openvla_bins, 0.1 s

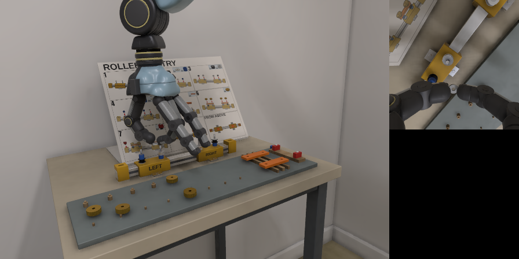R -89 30 655, 5 97 25, 89 7 -45, 7, tips 0 -17 158, 30 111 167, 0 14 160, -30 115 165. Camera 272, -5 -97 -26

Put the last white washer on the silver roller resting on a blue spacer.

129 127 135 128 130 128 0 128 128 128 128 128 128 128 128 128 128 128 128
